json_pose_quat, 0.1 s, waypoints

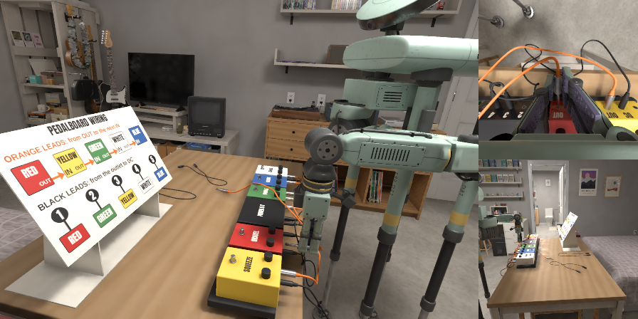R 449 329 822, -1 0 -100, 26 96 0, 12. Base. Camera 674 851 1216, -9 -94 -33, -100 7 5
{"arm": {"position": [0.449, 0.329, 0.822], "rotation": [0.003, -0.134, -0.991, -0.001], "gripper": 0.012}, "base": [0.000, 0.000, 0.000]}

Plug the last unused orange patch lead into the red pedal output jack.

{"arm": {"position": [0.449, 0.328, 0.823], "rotation": [0.003, -0.126, -0.992, -0.001], "gripper": 0.000}}
